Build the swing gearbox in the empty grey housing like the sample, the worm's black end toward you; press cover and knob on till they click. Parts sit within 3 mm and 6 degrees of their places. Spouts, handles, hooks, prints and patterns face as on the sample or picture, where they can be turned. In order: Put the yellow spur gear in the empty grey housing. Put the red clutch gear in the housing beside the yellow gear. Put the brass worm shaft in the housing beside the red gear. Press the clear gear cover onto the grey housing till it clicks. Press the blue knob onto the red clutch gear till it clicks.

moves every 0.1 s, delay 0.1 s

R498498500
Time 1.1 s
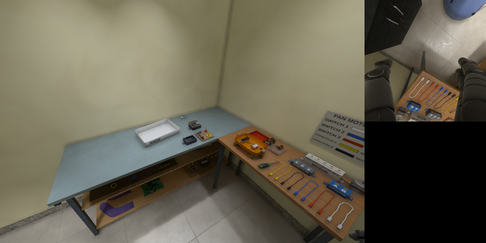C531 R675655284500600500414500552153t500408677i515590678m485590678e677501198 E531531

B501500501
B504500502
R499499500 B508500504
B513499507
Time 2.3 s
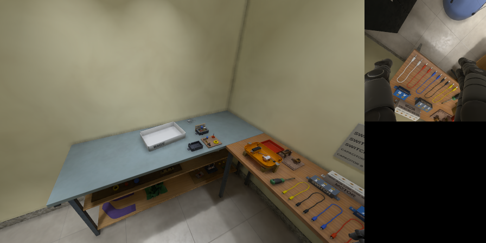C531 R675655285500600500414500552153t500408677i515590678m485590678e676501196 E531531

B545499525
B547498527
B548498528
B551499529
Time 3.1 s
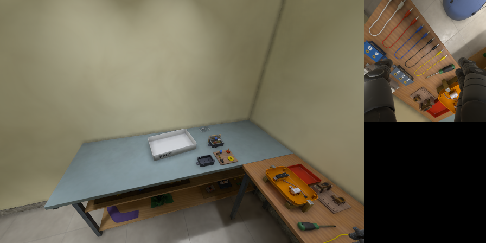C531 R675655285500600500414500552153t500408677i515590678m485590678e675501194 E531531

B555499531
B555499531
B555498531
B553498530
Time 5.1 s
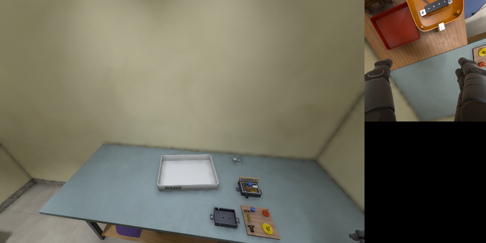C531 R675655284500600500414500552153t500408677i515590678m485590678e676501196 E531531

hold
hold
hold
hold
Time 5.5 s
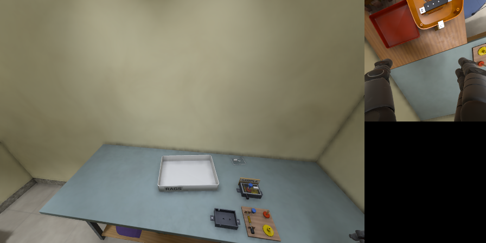C531 R675655284500600500414500552153t500408677i515590678m485590678e677501198 E531531

hold
E494505
E474524
E443552
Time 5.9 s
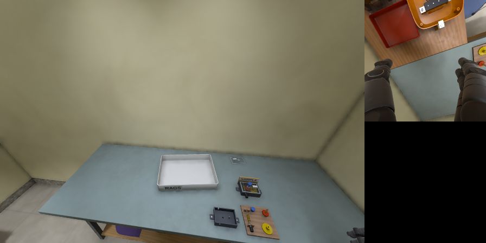C532 R674655287500600500414500550153t500408677i515590678m485590678e677501201 E530532

E417576
E406586
E418575
E447548
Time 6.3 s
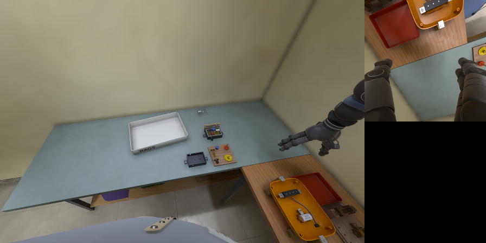C550 R644648345500600500402500519153t500408677i515590678m485590678e676494264 E510550

hold
hold
hold
hold
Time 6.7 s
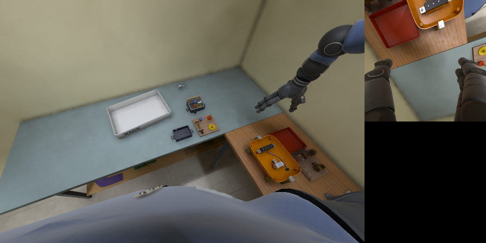C557 R628645364500600500400500505153t500408677i515590678m485590678e669492289 E503557

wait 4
R500498498
R501497498
R502497497
R502497497
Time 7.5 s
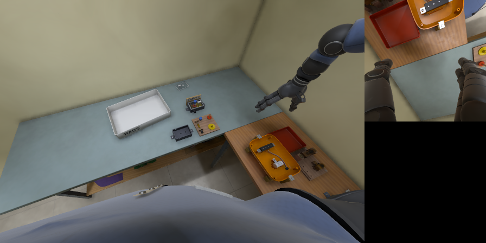C557 R628645364500600500400500505153t500408677i515590678m485590678e670492288 E503557

R503497497501501499500
R504497496
R505496495
R506496495500501500500
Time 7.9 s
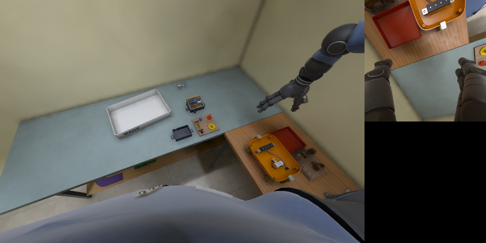C557 R630644363501600501400501506153t500408677i515590678m485590678e671492286 E503557

R507495495
R507495494501501499500e503499492
R508496493
R508495493
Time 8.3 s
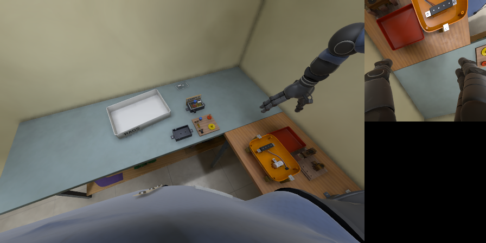C557 R633643361501600501400501507153t500408677i515590678m485590678e672491282 E503557

R509495492500501500500
R510495492501502499500
R510495491
R509496490e506502487
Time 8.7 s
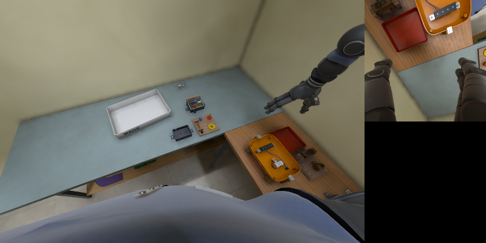C557 R638641358502600502400502509153t500408677i515590678m485590678e675492276 E503557

R509496490501501500500e505502487
R509496490
R509496489500501500500
R509497488500502500500
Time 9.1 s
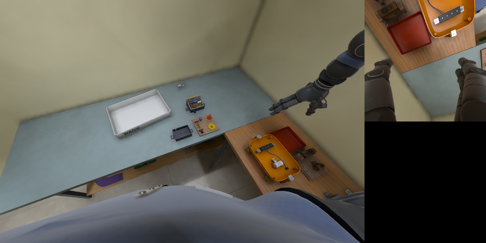C557 R643640354502600504401501510153t500408677i515590678m485590678e678492269 E503557

R508498488
R508498487501501500500
R507498488
R507499488501501500500
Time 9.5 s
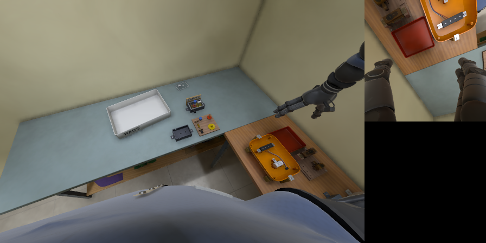C557 R647640349501600504401501512153t500408677i515590678m485590678e681495261 E503557

R506500487
R505500487500501501500
R503501487
R502502487500500501500e508514483
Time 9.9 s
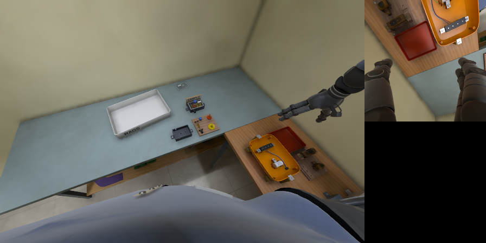C557 R650641344500600505401499514153t500408677i515590678m485590678e684498253 E503557

R502502487501500501500e509518480
R501503488501500501500e508517482
R499504488501500501500e507516485
R497505489500500502500e508518485
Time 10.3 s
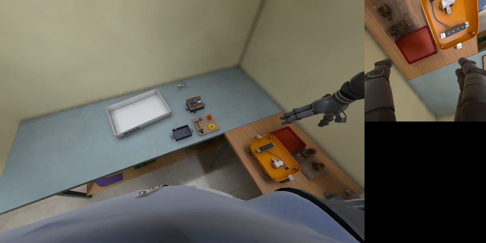C557 R651642339498600506401497514153t500408677i515590678m485590678e687503245 E503557

R496505489500499502500e507519486
R495506489500499502500e507520486
R493506490501499502500e506520486
R492506491501498502500e506522487
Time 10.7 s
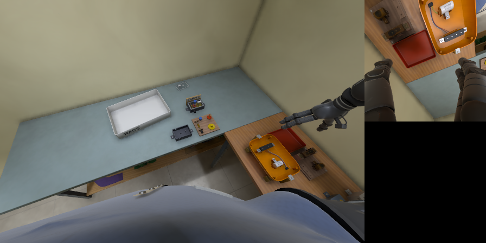C557 R650645334495600507401494513153t500408677i515590678m485590678e690511238 E503557

R491507492501498502500e506523488
R489507493500498502500e506523491
R488507494500498502500e505524494
R486508495501497502500e505523492
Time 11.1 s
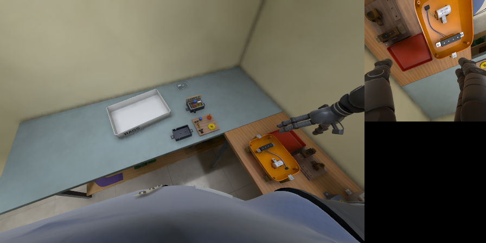C557 R646649331491599508401490510153t500408677i515590678m485590678e692520233 E503557

R485507495501497502500e504522493
R484507496501497503500e503522495
R483507498501496503500e503522497
R482507498501496502500e503521499
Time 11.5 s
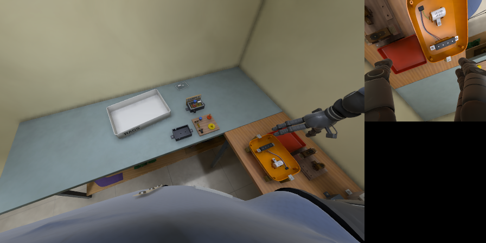C557 R640653329487599509401486505153t500408677i515590678m485590678e694530230 E503557

R481506498500496502500e503520501
R480505500501495502500e502520502
R479506501501495502500e502521503
R479505501501495502500e502520503
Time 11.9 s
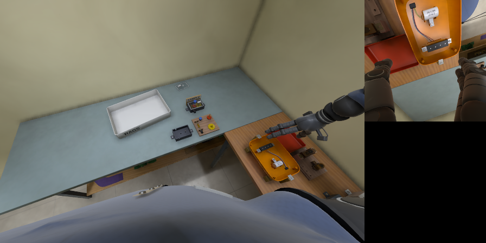C557 R632657329483598509401483498153t500408677i515590678m485590678e695541231 E503557

R479505501501495502500e502519504
R478504502501494502500
R477503502501494502500
R477503502501494502500
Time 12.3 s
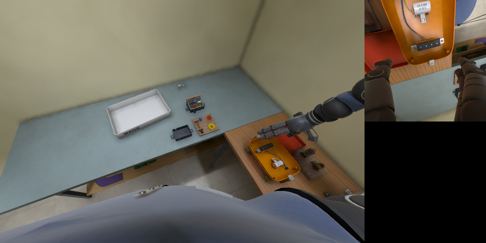C557 R623659330479597509403480489153t500408677i515590678m485590678e696551234 E503557

R478502503502494502500
R478501504502493501500e500513511
R477500504501493501500e499513514
R474499505502492501500e498514516
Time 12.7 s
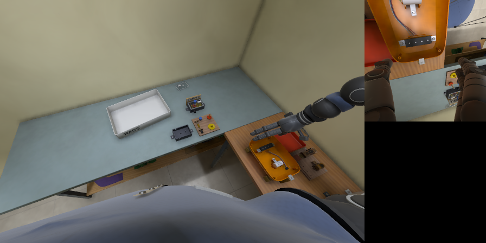C557 R614661332476597509404478480153t500408677i515590678m485590678e696558238 E503557

R473499505502492501500e498513516
R477499504502493501500e497510515
R479498503502493500500e498507513
R480498503502493500500e497509514
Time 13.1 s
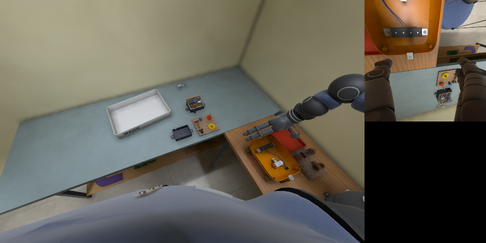C557 R604661334474596509408477469153t500408677i515590678m485590678e695564245 E503557

R480497503501493500500e498507514
R480497503501493500500e498506514
R481496504502493500500e497505514
R482497503502493500500e497504513
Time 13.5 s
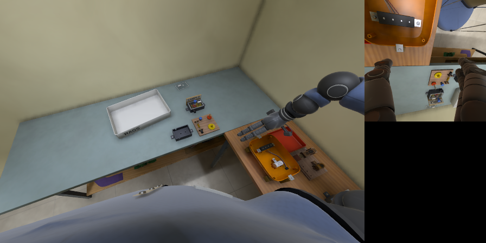C557 R595660336473596508412479458153t500408677i515590678m485590678e693568253 E503557

R483496503502493499500e497503514
R484496503502494499500e497503513
R485495503502494499500e497501513
R485495502501494499500e497500514
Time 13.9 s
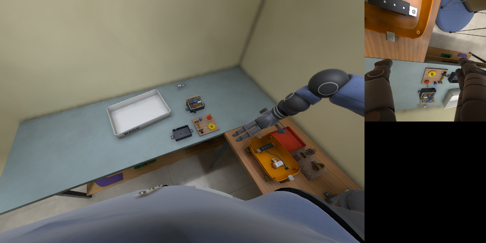C557 R588660338473596508416481449153t500408677i515590678m485590678e692571261 E503557

R486495503501494499500e497498514
R487496502502494499500e496500512
R488495502502494499500e497499510
R489495502502494499500e497498510
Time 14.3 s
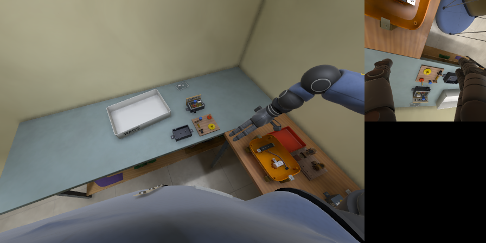C557 R583658339474596508421483440153t500408677i515590678m485590678e690571268 E503557

R489495502502495498500e498498510
R490496501501495498500e497498511
R491495502501495499500e498496508
R491496501501496499500e498498507
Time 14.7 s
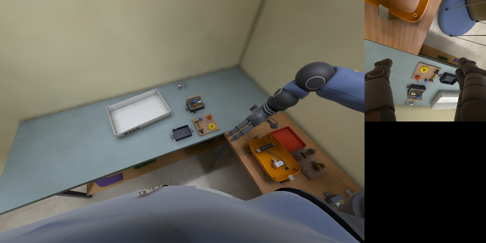C557 R578656341475597508427487433153t500408677i515590678m485590678e688570275 E503557

R492495501502496498500e498498507
R493496500501496498500e499498506
R493496500501496499500e499495505
R494496501501497499500
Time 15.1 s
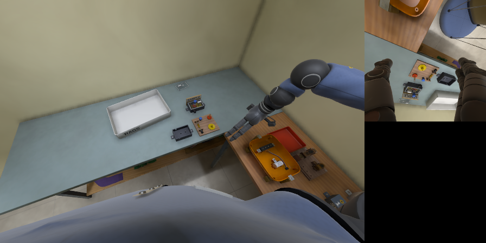C557 R576655341477597508431490429153t500408677i515590678m485590678e686570280 E503557

R495496501501497499500
R495497500501497499500
R495497500501498499500e499495503
R496497500501498499500
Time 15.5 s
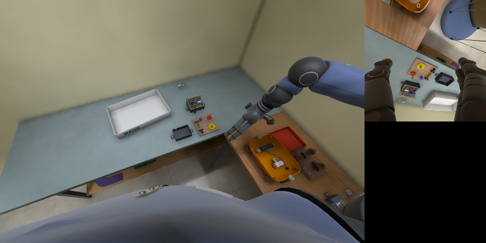C557 R574654342478597509434492425153t500408677i515590678m485590678e685569283 E503557

R496497500501498499500
R497497500
R498497500500499499500
R498498499
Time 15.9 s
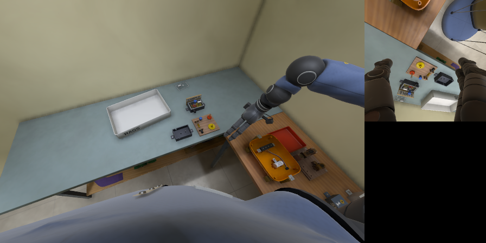C557 R573653342479597509436493423153t500408677i515590678m485590678e685567285 E503557

hold
hold
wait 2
R498498499
R497497499
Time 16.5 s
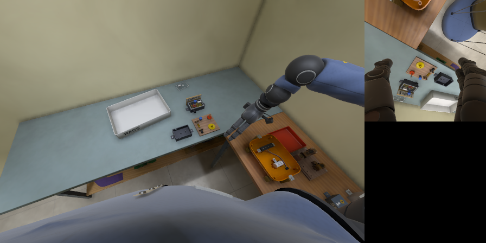C557 R572653342479597509437494423153t500408677i515590678m485590678e684567286 E503557

hold
hold
Rt500501500i500499500m500499500
R497501501500499500500t500509500i500491500m500491500e500495500
R494504503500498499500t500512500i500488500m500488500e497495507
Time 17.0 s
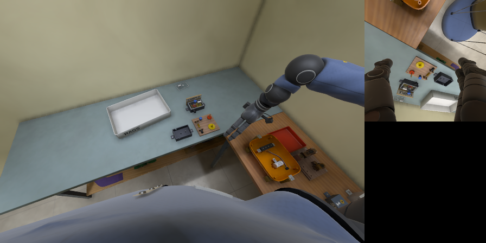C557 R572653343479597509437494423153t500409677i515589678m485589678e684567286 E503557

R489508508500498497500t500511500i500489500m500489500e492497519
R485511512499497497500t500509499i500490499m500490499e487494528
R482514514498496496500t500507500i500489500m500489500e483491535
R481515515499496495500t500506500i500489500m500489500e479488539
